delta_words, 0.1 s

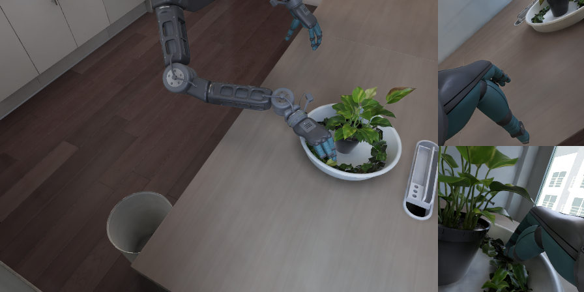R 306 759 583, 50 75 -43, 22 -60 -77, 0, tips 15 39 124, 17 52 126, 6 44 70, -10 40 63. L 292 705 1106, -1 100 -1, -82 0 58, 96, tips 15 12 123, 21 -106 124, 4 -106 125, -13 -107 122. Base. Camera 1558, -3 77 64, 100 4 0

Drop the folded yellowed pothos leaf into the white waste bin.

R left 7 up 16 away 2 tipaway 1 tipright 7t501503499i501497499m500500501r500500501 L right 0 B500500500
